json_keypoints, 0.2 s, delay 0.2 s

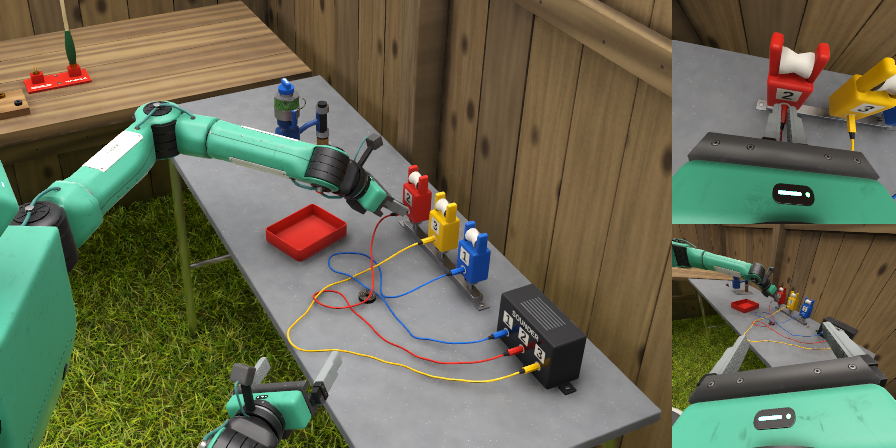R 536 -37 210, 31 95 -7, 89 -26 37, 110. L 695 569 80, 68 34 -65, 46 -89 1, 10. Base. Camera 633 -1029 1153, -3 82 -57, 100 4 0
{"right": {"points": [499.0, -151.2, 218.8, 477.8, -20.5, 185.9, 593.6, -54.0, 234.5]}, "left": {"points": [613.0, 527.6, 157.0, 701.6, 555.7, 79.7, 688.0, 582.3, 79.5]}, "base": [0.0, 0.0, 0.000]}

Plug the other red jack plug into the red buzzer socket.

{"right": {"points": [499.5, -151.4, 218.5, 478.3, -20.7, 185.6, 594.1, -54.3, 234.2]}, "left": {"points": [621.6, 531.5, 156.0, 708.3, 564.3, 79.3, 699.2, 582.1, 79.2]}, "base": [-0.3, -0.1, 0.001]}
